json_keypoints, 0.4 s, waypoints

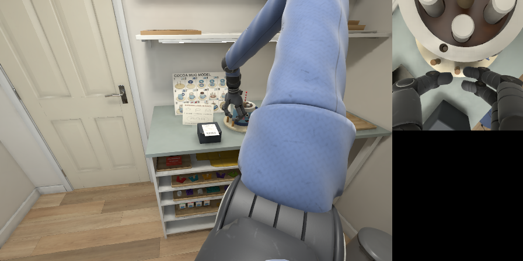R 365 -992 76, -6 -16 -99, -95 30 1, 17, tips 0 -21 159, 15 19 161, -15 19 160. Base. Head -60 32. Camera 98 -87 561, 43 -73 -53, -86 -51 0
{"arm": {"points": [371.8, -972.7, 193.7, 382.6, -997.7, 75.4, 347.0, -986.4, 75.7], "thumb": [0.0, -20.9, 158.8], "index": [15.2, 19.3, 160.5], "middle": [-15.2, 18.6, 159.9]}, "base": [0.0, 0.0, 0.000], "head": [-1.040, 0.553]}

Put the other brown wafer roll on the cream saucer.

{"arm": {"points": [372.6, -973.8, 201.6, 383.2, -998.5, 83.1, 347.6, -987.3, 83.5], "thumb": [0.0, -21.0, 158.8], "index": [15.2, 18.9, 160.5], "middle": [-15.2, 18.4, 159.8]}}
